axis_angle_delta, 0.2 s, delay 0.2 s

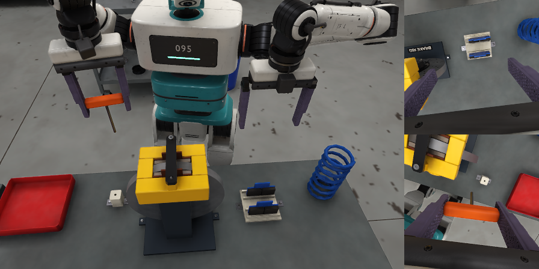R 431 -131 1220, 0 0 -100, 37 -93 0, 83. L 368 254 1161, 0 0 -100, -20 98 0, 128. Base. Camera 883 148 1641, -68 -9 -73, -12 99 0

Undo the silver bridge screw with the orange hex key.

right position: -0.7 7.8 1.1; rotation: 0.00 -0.01 -1.00 41.6; gripper: 7.3
left position: 0.0 0.0 0.0; rotation: -0.93 -0.36 -0.07 0.1
base: 0.0 0.0 0.0
